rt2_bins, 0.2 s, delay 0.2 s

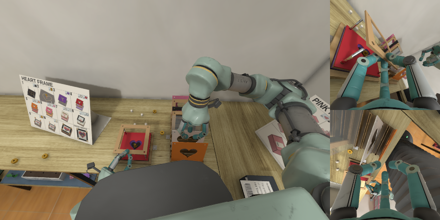R 335 -154 227, -15 5 -99, -96 24 16, 21, tips 0 -19 147, 16 9 146, -16 9 147. L 362 111 91, 79 -61 4, -4 1 100, 0, tips 0 10 146, 5 -5 145, -5 -5 145. Base. Camera 99 -13 669, 64 -11 -76, -17 -98 0

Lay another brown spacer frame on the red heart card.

0 128 128 128 127 128 127 216 128 128 128 128 128 128 128 128 128 128 128 128 128 128 128 215 128 128 128 128 128 128 128 128 128 128 128 128
